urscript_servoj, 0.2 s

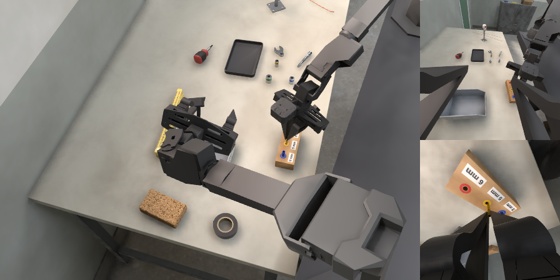R joints 65 45 71 1 39 -2, 312 82 68, 16 38 -91, -92 40 0, 3. L joints 11 10 105 71 67 63, 442 212 289, 4 -90 -44, -99 2 -14, 66. Camera 188 636 938, 30 -45 -84, -90 -43 -10
servoj([1.1396, 0.7927, 1.2446, 0.0144, 0.6808, -0.0299]) # right
rq_move(242) # right
servoj([0.1984, 0.1698, 1.8399, 1.2393, 1.1766, 1.1005]) # left
rq_move(1) # left

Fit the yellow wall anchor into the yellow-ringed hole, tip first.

servoj([1.1381, 0.7929, 1.2508, 0.0159, 0.6745, -0.0330]) # right
rq_move(255) # right
